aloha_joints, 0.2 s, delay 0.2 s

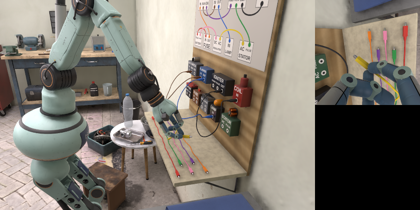R joints 37 24 113 -95 -17 -83, 492 -309 138, 59 -15 -80, -66 48 -58, 15, tips 0 28 102, 8 5 144, -7 5 144. Torso joints 280. Base. Camera 329 -1035 547, 9 92 -37, 100 -9 1
[0.647, 0.418, 1.969, -1.652, -0.303, -1.454, 0.10, 0.000, 0.028, 0.102, 0.008, 0.005, 0.144, -0.007, 0.005, 0.144, 0.280, 0.000, 0.000, 0.000]

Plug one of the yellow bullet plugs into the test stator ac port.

[0.647, 0.522, 1.744, -2.039, -0.572, -1.229, 0.00, 0.000, 0.028, 0.102, 0.004, 0.004, 0.142, -0.002, 0.006, 0.142, 0.280, 0.000, 0.000, 0.000]
